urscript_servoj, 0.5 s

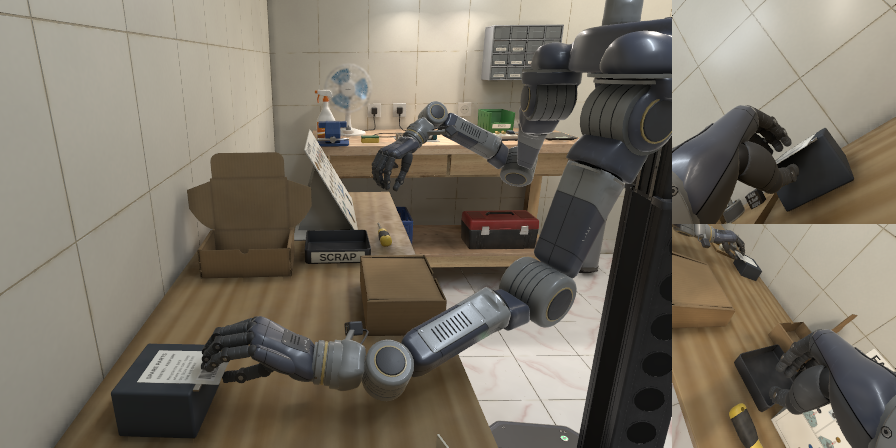R joints 86 47 -71 110 82 -73 -35, 443 -251 977, 20 20 -96, 68 68 28, 21, tips 15 29 125, 21 65 125, 4 65 125, -13 65 122, -27 67 109. L joints 25 27 15 51 114 -37 -122, 668 438 878, 86 7 -50, -50 -4 -87, 26, tips 15 -26 124, 21 -67 125, 4 -67 125, -13 -68 122, -27 -70 109. Torso joints 586. Base. Camera 423 993 1289, 13 -94 -32, -99 -13 -1
servoj([1.4998, 0.8204, -1.2411, 1.9218, 1.4342, -1.2793, -0.6119]) # right
rq_move(200) # right
set_thumb([0.015, 0.029, 0.125]) # right
set_index([0.021, 0.065, 0.125]) # right
set_middle([0.004, 0.065, 0.125]) # right
set_ring([-0.013, 0.065, 0.122]) # right
set_little([-0.027, 0.067, 0.109]) # right
servoj([0.4290, 0.4751, 0.2561, 0.8893, 1.9826, -0.6425, -2.1290]) # left
rq_move(186) # left
set_thumb([0.015, -0.026, 0.124]) # left
set_index([0.021, -0.067, 0.125]) # left
set_middle([0.004, -0.067, 0.125]) # left
set_ring([-0.013, -0.068, 0.122]) # left
set_little([-0.027, -0.070, 0.109]) # left
set_torso([0.586])
set_base([0.000, 0.000, 0.0000])

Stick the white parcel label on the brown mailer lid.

rq_move(199) # right
servoj([0.4284, 0.4766, 0.2563, 0.8874, 1.9824, -0.6416, -2.1302]) # left
rq_move(227) # left
set_thumb([0.015, -0.034, 0.124]) # left
set_index([0.021, -0.060, 0.125]) # left
set_middle([0.004, -0.059, 0.126]) # left
set_ring([-0.013, -0.059, 0.122]) # left
set_little([-0.027, -0.061, 0.109]) # left
set_base([0.000, 0.000, -0.0001])
